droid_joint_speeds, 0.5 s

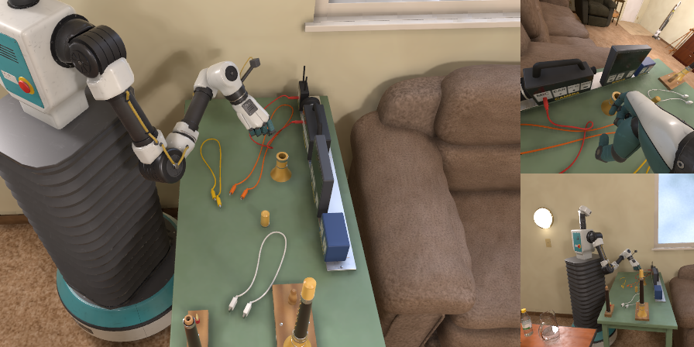R joints -5 23 117 -12 -107 111, 349 -424 880, 30 2 -95, -27 -96 -10, 24, tips 16 19 107, 16 74 108, 6 44 74, -10 40 66, -22 39 59. Torso joints 380. Base. Camera -580 -967 1922, 56 33 -76, 52 -86 1

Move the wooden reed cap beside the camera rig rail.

[-0.01, 0.03, 0.00, 0.03, 0.01, 0.02, 0.74, 0.000, 0.000, 0.000, 0.000, 0.000, 0.000, 0.000, 0.000, 0.000, 0.000, 0.000, 0.000, 0.000, 0.000, 0.000, 0.000, -0.012, -0.018, -0.064]
